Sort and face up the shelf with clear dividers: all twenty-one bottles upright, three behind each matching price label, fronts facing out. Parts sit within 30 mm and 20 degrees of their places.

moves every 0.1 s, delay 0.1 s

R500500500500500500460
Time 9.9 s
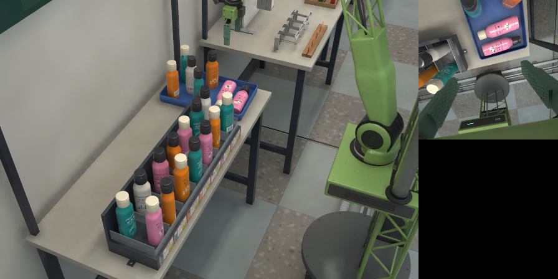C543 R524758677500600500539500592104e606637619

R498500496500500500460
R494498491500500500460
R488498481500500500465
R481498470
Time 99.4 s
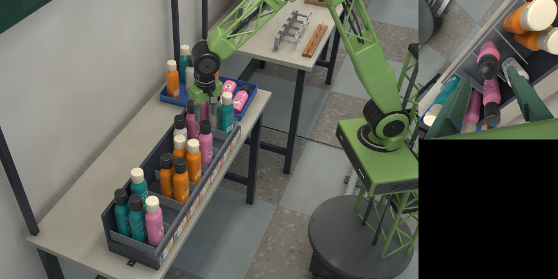C543 R499784579500600500418500443059e587646591

R499522500
R500527500
R500523500
R500514500
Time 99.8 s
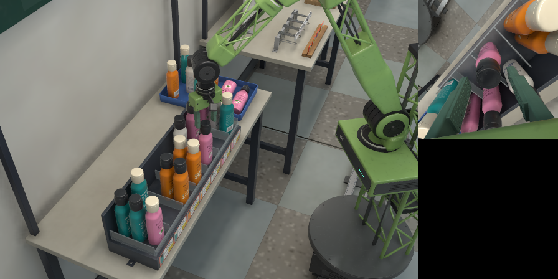C543 R499794579500600500418500443059e580650590

R500506500
hold
hold
R501499500500500500472
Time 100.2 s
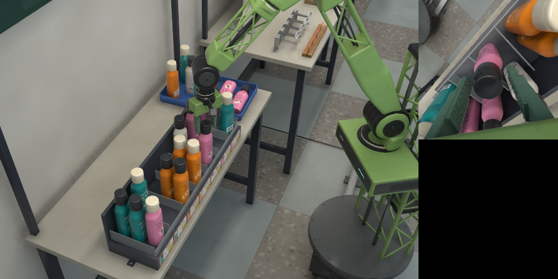C543 R498797579500600500418500443059e579651590

R500500500
hold
hold
hold
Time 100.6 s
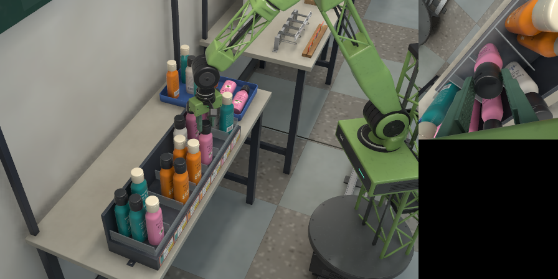C543 R498796579500600500418500443040e579651590

hold
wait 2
R500494500
R500486500
R500473500
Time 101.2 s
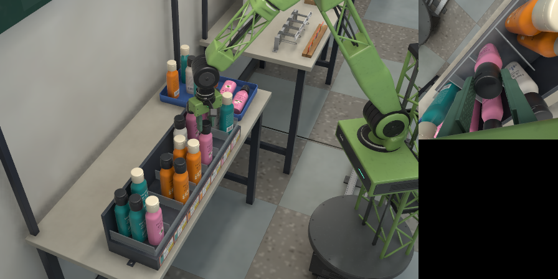C543 R498796579500600500418500443040e579650590

R500464501500499500500
R500463508
R499470517
R498480530
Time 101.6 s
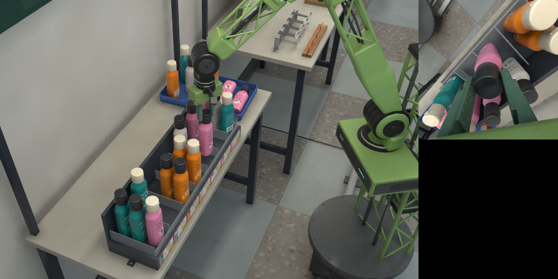C543 R499783580500600500418500443040e587646592

R498489540500499500500
R497498541
R497507535
R498521525
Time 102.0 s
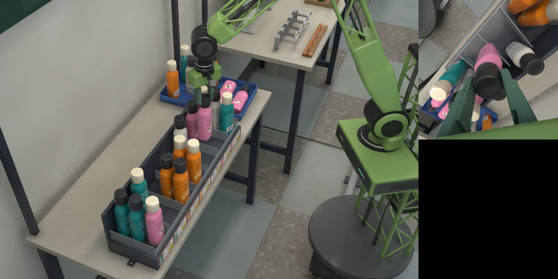C543 R497778597500600499418500442040e589645601

R499533517501499500500
R500536509
R500530503
R501520500
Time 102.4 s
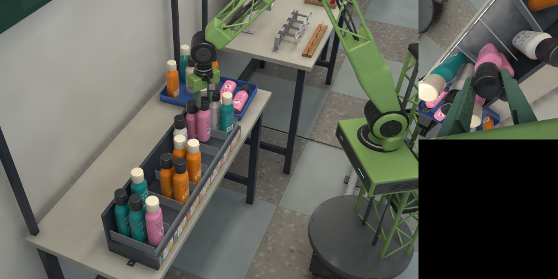C543 R497790604500600500419500441040e582648603

R500511499
R500504500
hold
hold
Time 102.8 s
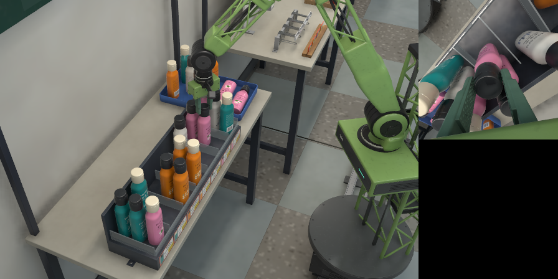C543 R497796604500600500419500441040e578651603

hold
R500500500500500500519
hold
hold
hold
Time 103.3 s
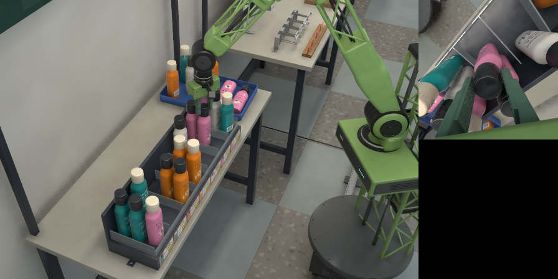C543 R497796604500600500419500441047e578651603

hold
hold
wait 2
R500494500
R500487500
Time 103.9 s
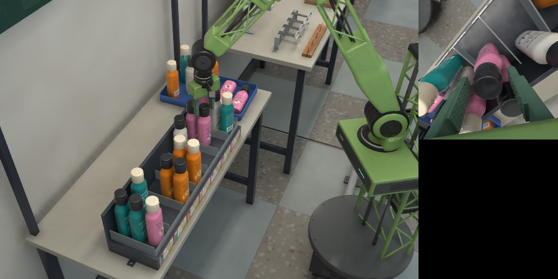C543 R497796604500600500419500441059e578651603

R501476502
R502470505
R508473515
R512482526
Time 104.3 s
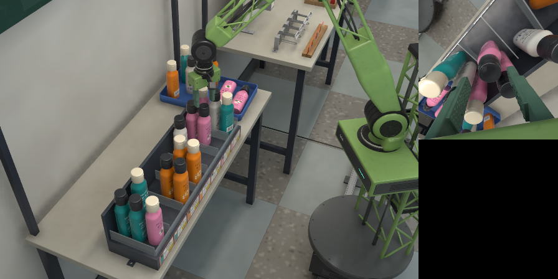C543 R497786606500600500419500441059e584647603

R515491536
R517498539500499500500
R515502536
R512502529
